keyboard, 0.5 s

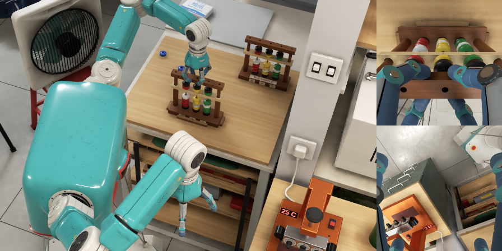R 19 1152 733, 0 100 0, 6 0 100, 126, tips 0 -73 123, 72 0 123, 0 72 123, -72 0 123. L 63 1396 1418, 0 100 0, 91 0 41, 31, tips 0 22 122, 22 0 123, 0 -23 122, -23 0 123. Base. Camera 2349, 2 76 65, 100 -3 0

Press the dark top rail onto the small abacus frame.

L> f9 w1 x15 middle 1 0 0
